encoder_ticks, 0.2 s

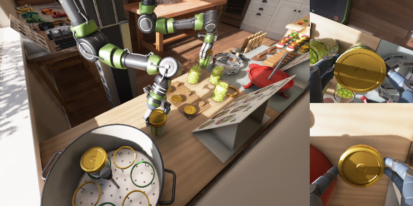R joints -27 9 84 -38 -107 -74, 476 -87 125, 0 1 -100, -8 100 1, 90, tips 0 -54 145, 12 52 146, -12 52 146. L joints 42 -13 113 -35 -78 -120, 287 491 155, 0 0 -100, -20 98 0, 76, tips 0 46 145, 12 -47 147, -12 -47 146. Torso joints 792. Base. Camera 787 -332 641, -54 41 -73, 62 79 -2
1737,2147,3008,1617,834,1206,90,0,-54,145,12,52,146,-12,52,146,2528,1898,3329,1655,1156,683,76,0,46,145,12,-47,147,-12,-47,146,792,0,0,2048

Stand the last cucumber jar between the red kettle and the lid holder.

1727,2087,3081,1598,1019,954,98,0,-58,145,12,56,146,-12,56,146,2507,1897,3435,1667,1075,614,61,0,13,138,12,-21,143,-12,-18,142,792,0,0,2048
